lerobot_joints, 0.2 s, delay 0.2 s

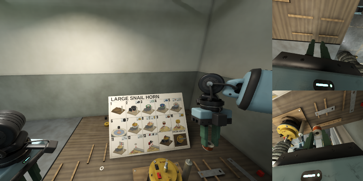R joints 146 44 -109 93 -59 102 44, 480 -263 179, -29 -1 -96, 6 -100 0, 28. L joints 135 71 -98 127 -82 93 -34, 397 318 103, 0 1 -100, -100 1 0, 20. Torso joints 378. Base. Camera 218 0 472, 94 0 -34, 0 -100 0
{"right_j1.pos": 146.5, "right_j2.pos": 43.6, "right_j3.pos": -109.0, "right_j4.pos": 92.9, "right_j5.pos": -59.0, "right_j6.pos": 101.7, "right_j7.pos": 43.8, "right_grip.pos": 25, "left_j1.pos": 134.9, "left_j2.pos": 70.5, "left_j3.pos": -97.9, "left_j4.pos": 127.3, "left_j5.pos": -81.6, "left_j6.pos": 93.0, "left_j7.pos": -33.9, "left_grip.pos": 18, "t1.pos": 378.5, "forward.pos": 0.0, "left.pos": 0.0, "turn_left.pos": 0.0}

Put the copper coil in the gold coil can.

{"right_j1.pos": 146.3, "right_j2.pos": 39.4, "right_j3.pos": -104.3, "right_j4.pos": 102.0, "right_j5.pos": -65.2, "right_j6.pos": 105.3, "right_j7.pos": 12.8, "right_grip.pos": 20, "left_j1.pos": 135.0, "left_j2.pos": 70.6, "left_j3.pos": -97.8, "left_j4.pos": 127.3, "left_j5.pos": -81.5, "left_j6.pos": 93.0, "left_j7.pos": -33.9, "left_grip.pos": 18, "t1.pos": 378.0, "forward.pos": 0.1, "left.pos": 0.0, "turn_left.pos": 0.0}
